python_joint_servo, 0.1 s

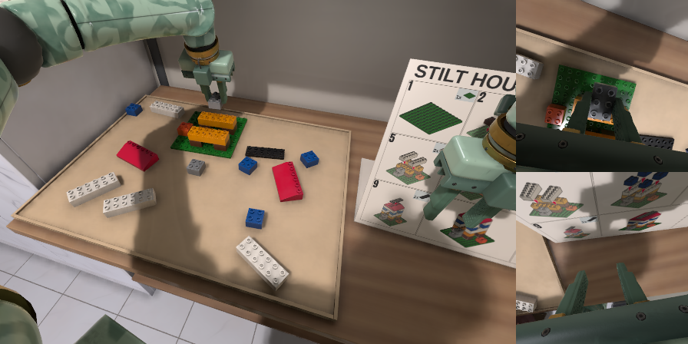R joints 106 33 -83 106 135 -121 -79, 497 -126 131, 0 -1 -100, 23 -97 0, 43. L joints 115 50 -105 74 116 -88 66, 652 388 95, 23 5 -97, 26 -97 1, 30. Torso joints 209. Base. Head 27 48. Camera 196 36 440, 59 30 -74, 45 -89 0
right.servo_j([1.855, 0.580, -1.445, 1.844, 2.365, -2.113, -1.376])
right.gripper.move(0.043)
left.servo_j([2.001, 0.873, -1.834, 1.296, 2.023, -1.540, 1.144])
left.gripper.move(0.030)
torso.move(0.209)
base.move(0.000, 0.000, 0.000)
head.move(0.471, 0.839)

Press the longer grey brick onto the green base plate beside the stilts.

left.servo_j([1.929, 0.826, -1.819, 1.220, 1.975, -1.467, 1.074])
left.gripper.move(0.000)
head.move(0.470, 0.839)
